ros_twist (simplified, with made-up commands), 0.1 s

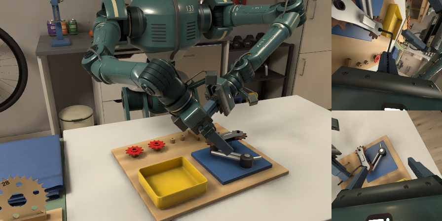R 647 -87 931, 9 66 -74, 99 -13 0, 110. L 515 -66 910, 35 -80 -49, 20 -45 87, 3. Base. Camera 1186 -393 1271, -87 29 -41, 32 95 -1

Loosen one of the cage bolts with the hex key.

right_twist: {linear: {x: 0.000, y: 0.000, z: 0.000}, angular: {x: 0.00, y: 0.00, z: 0.00}}
right_gripper: {position: 0.110}
left_twist: {linear: {x: 0.000, y: 0.000, z: 0.000}, angular: {x: 0.00, y: 0.00, z: 0.00}}
left_gripper: {position: 0.000}
cmd_vel: {linear: {x: 0.000, y: 0.000}, angular: {z: 0.00}}
